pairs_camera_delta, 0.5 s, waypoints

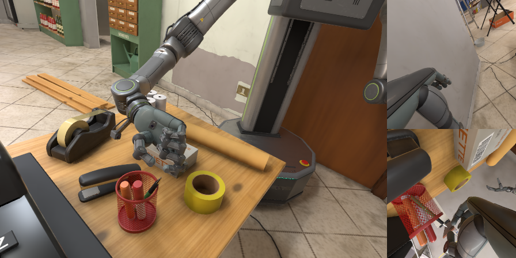R -65 73 392, 9 45 -89, 87 41 29, 7, tips 20 38 128, 21 74 130, 7 51 88, -12 48 78, -25 46 71. L 743 99 546, -14 85 51, -2 -52 86, 114, tips 18 13 147, 25 -124 148, 5 -125 149, -15 -125 145, -33 -123 122. Camera 875, 14 -85 -51

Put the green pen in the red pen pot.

R: position x=-29 y=-107 z=+31 rotation rx=-0.2 ry=+0.2 rz=-0.6 grip=+20 thumb thumb_x=-1 thumb_y=-14 thumb_z=+0 index index_x=-2 index_y=+13 index_z=+0 middle middle_x=+0 middle_y=+0 middle_z=+1 ring ring_x=+0 ring_y=+0 ring_z=+0 little little_x=+1 little_y=+0 little_z=+0 | L: position x=+0 y=+0 z=+0
